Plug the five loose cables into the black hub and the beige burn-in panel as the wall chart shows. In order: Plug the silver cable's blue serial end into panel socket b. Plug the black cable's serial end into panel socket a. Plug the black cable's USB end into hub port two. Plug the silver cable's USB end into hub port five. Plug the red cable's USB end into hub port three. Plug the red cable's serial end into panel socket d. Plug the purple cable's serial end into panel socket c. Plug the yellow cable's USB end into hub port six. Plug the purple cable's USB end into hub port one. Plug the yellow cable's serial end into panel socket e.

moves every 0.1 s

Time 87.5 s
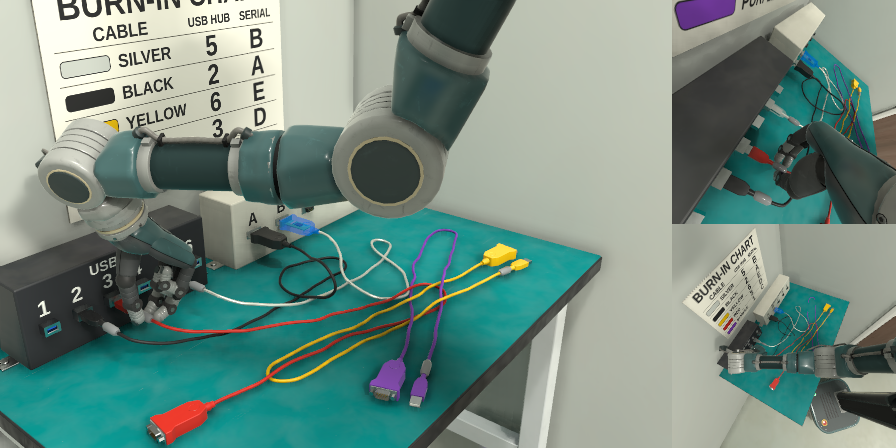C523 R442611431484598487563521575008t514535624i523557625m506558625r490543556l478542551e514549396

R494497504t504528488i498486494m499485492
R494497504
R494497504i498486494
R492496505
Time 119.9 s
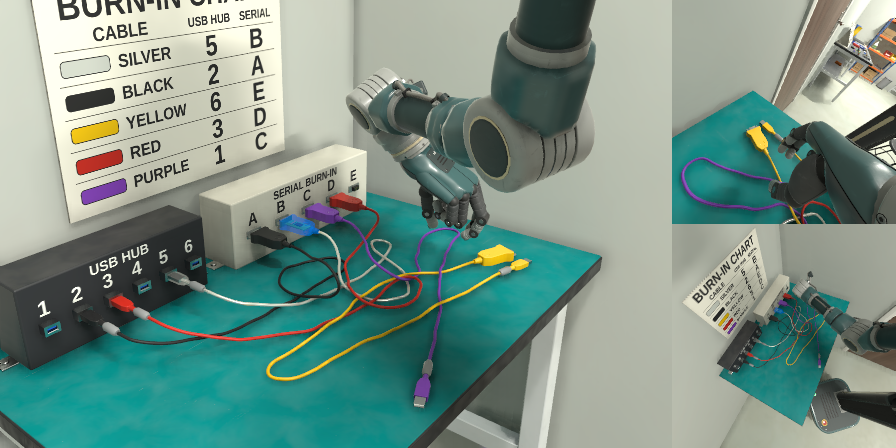C523 R546608485507598519587503451040t515519624i523575625m506574625r490540566l479539560e547549412

R532510486487524507500
R527508488489521506500
R520505490491516505500
R512503493495509503500
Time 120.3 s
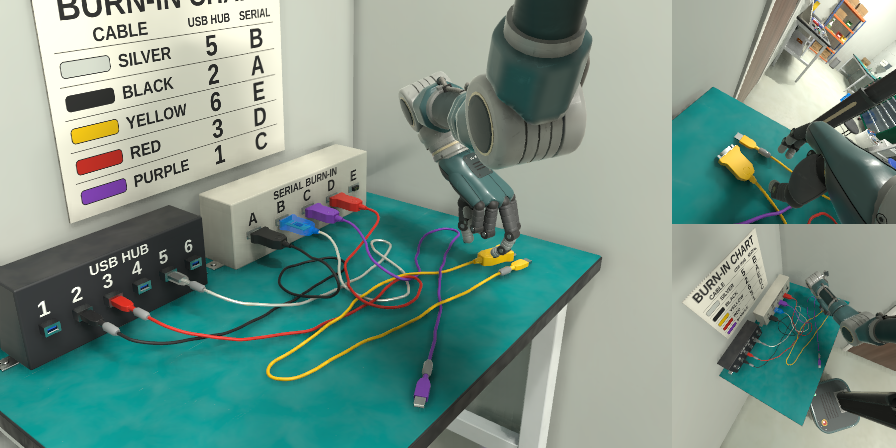C523 R557611480501600501568501427040t515519624i523575625m506574625r490540566l479539560e548546418

hold
hold
R500499499500500499500
hold
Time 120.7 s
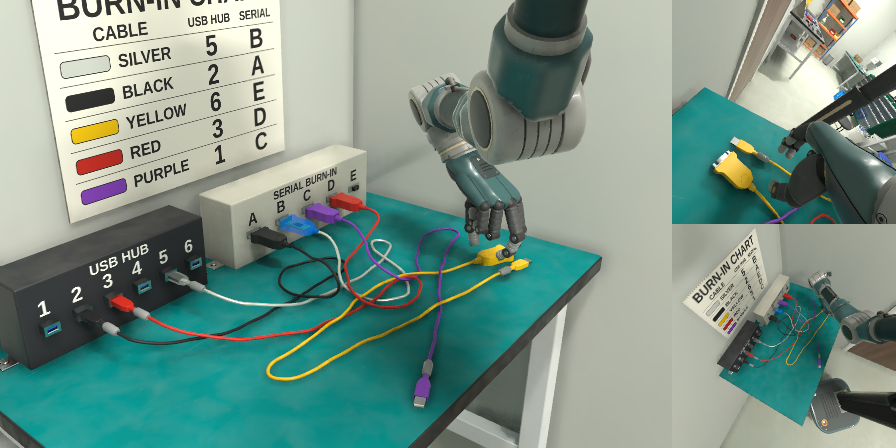C523 R558612479500600500566500425040t515519624i523575625m506574625r490540566l479539560e548546418

hold
hold
R502501499t500504500i501496500m501497501
R504503499t500505500i501495500m501496501
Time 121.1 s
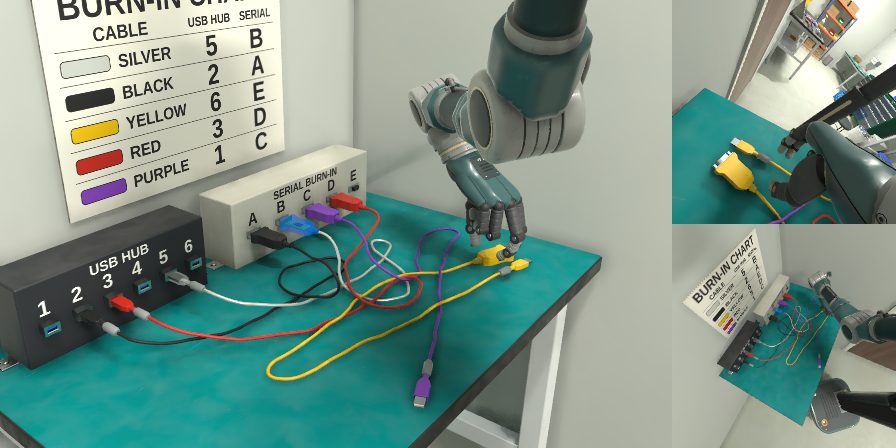C523 R558612479501600500566500425038t515520624i523574625m506573625r490540566l479539560e548546419

R507505499500499500500t500505500i500495500m500495500
R509506498t500505500i500495500m500494500
R510507498500498500500t500504500i500495500m500495500
R509507498i500498500m500499500
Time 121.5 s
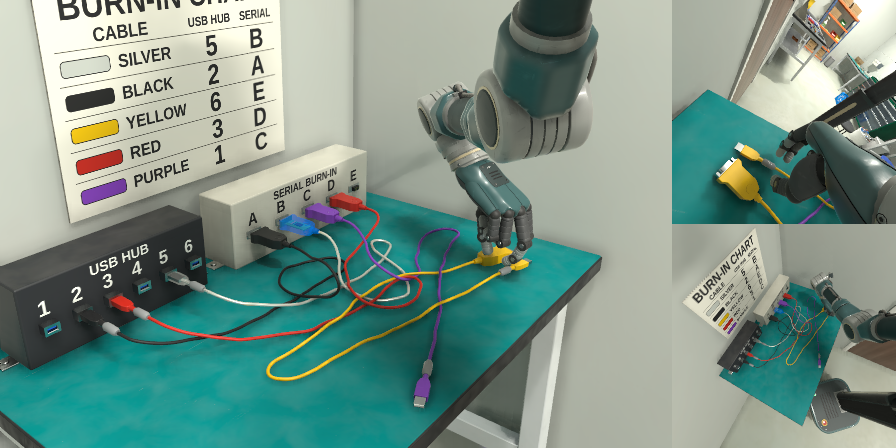C523 R562615479500600500567499426024t515527624i524566626m506566626r490540566l479539560e550545419

R508508498t501509498i499495499m500496498r500500498l500501498
R506509499t500502499i500498499m500498499r500500499l501500500
R504510499500499500500t501506498i500496499m500496499r500500499l501500499
R501510499t500497501i500501501m500501501r500500501l500500501
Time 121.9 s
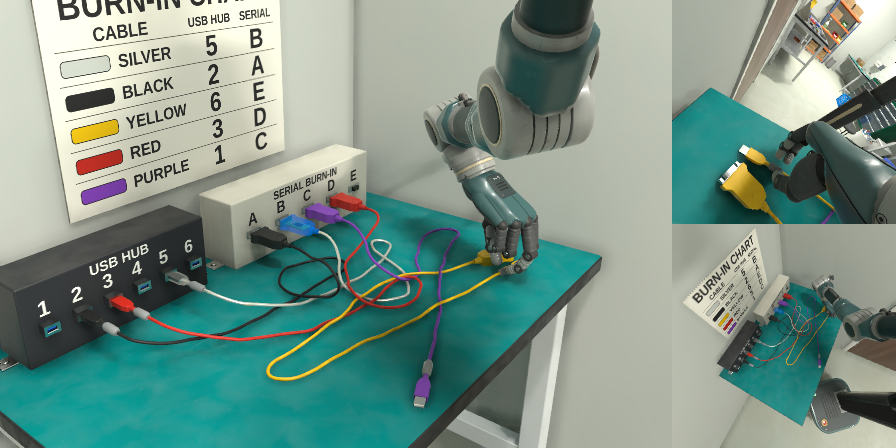C523 R565620479500600499568499427015t516533623i524563625m506563624r490540565l479539559e551545420

R500509499
R499507499
hold
hold
Rt500502500i500496500m500497500
